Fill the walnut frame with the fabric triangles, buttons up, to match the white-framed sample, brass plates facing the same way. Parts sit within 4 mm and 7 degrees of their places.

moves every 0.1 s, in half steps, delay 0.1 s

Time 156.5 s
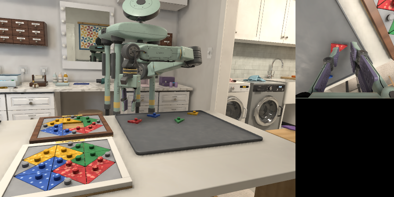C511 R484554470500600500404500529026e559494516

R601500523502538500500
R601502523502538500500
R603504523500538498500
R603506525500538498500e544532578
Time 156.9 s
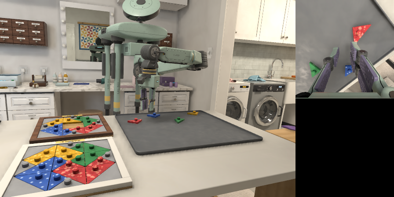C511 R505554475499600500415500553026e572498532

R603506525502538500500
R603508525502538500500
R599512523500538498500
R590516522500538498500
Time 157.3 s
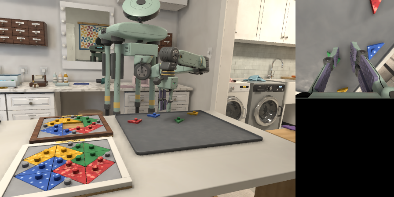C511 R526555480499600500433500574026e580505549

R574520517500536498500
R553524511500534500500
R533522507500526500500
R514510503
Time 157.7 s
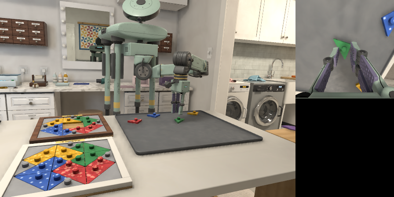C511 R540559483499600500454500589026e583510561

hold
R500500500
hold
hold
R498516500
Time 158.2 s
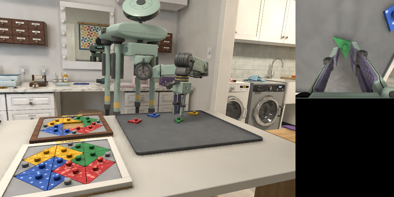C511 R541560483500600500456500590026e584511563

R498528498
R498528498
R500518498
hold
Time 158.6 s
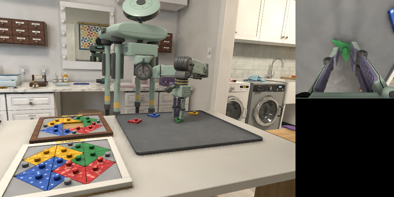C511 R541565483500600500456500590026e584513562

hold
hold
R500500500500500500474
hold
hold
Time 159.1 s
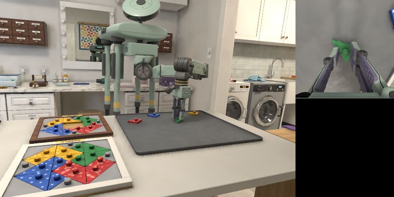C511 R541565483500600500456500590025e584514563

hold
hold
hold
hold
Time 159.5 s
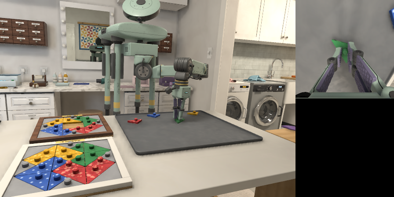C511 R541566483500600500456500590013e584514562

hold
R498490500
R498474500
R486462497500494500500
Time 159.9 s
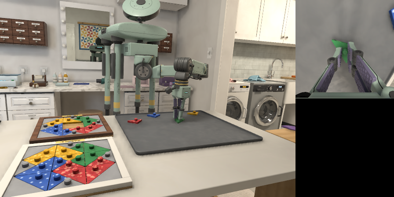C511 R541564483500600500456500590013e584513562

R465458489500484500500
R434464480502478500500
R409470474502474500500
R395478470500474500500
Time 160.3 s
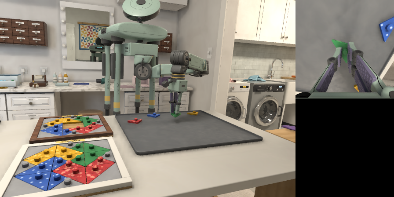C511 R534557481500600500448500585013e582508557

R391484470500474500500e465478409
R391490468500474500500
R391492468498474500500
R389494468498474502500
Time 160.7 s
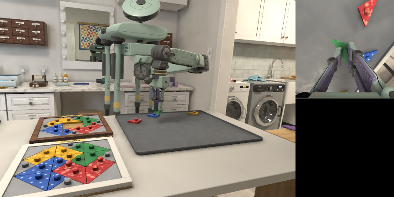C511 R512553475501600501433500574013e575502538

R391494468498474502500
R393496468500474502500
R389498468500474500500
R391500468498474500500
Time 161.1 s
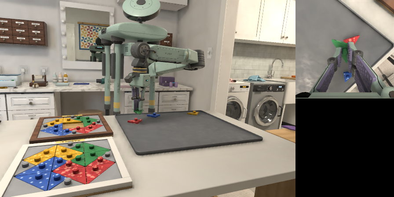C511 R489552468500600501420500560013e563497519

R389500468498474500500
R391502468498474502500
R391504468498474502500e412500438
R393506468498474500500
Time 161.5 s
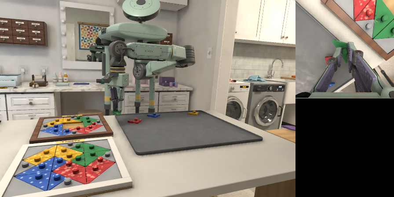C511 R466552462500600501410500544013e545494504

R393510470500474500500
R395512470498474502500
R401516471498474502500
R419520475498476500500
